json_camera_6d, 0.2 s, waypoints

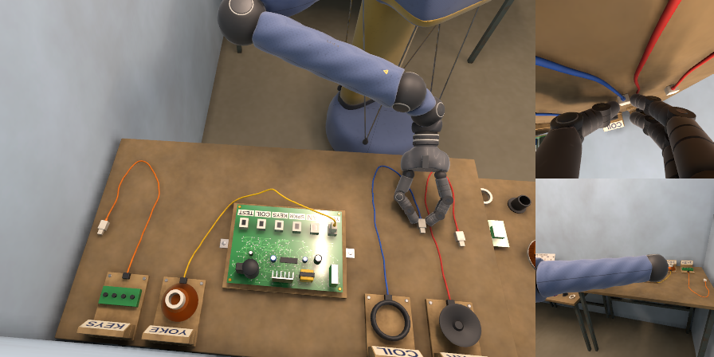R 391 95 875, -2 100 5, 92 4 -38, 15, tips 0 -19 177, 15 17 178, -15 19 178. Base. Camera 855, -2 -46 -89
{"arm": {"position": [0.391, 0.095, 0.875], "rotation": [0.383, -0.036, 0.923, 0.923, 0.041, -0.381], "gripper": 0.015, "thumb": [0.000, -0.019, 0.177], "index": [0.015, 0.017, 0.178], "middle": [-0.015, 0.019, 0.178]}, "base": [0.000, 0.000, 0.000]}

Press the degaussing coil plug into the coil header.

{"arm": {"position": [0.391, 0.096, 0.877], "rotation": [0.382, -0.037, 0.923, 0.924, 0.038, -0.381], "gripper": 0.010, "thumb": [0.000, -0.018, 0.177], "index": [0.015, 0.016, 0.178], "middle": [-0.015, 0.015, 0.179]}, "base": [0.000, 0.000, -0.001]}
